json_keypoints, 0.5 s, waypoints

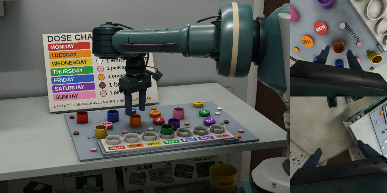R 396 -129 239, 0 0 -100, 0 100 0, 110. L 414 485 66, 0 0 -100, -79 61 -1, 54. Base. Camera -1117 333 641, 94 7 -32, 8 -100 1
{"right": {"points": [395.8, -129.3, 359.0, 395.8, -194.3, 239.0, 395.8, -64.3, 239.0]}, "left": {"points": [413.5, 485.8, 186.4, 385.0, 508.0, 66.2, 443.0, 462.9, 66.6]}, "base": [0.0, 0.0, 0.000]}

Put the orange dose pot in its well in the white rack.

{"right": {"points": [396.0, -129.3, 358.8, 396.0, -194.3, 238.8, 396.0, -64.3, 238.8]}, "left": {"points": [412.4, 486.3, 162.1, 391.5, 502.6, 41.8, 435.3, 468.4, 42.4]}, "base": [-0.2, 0.0, 0.000]}
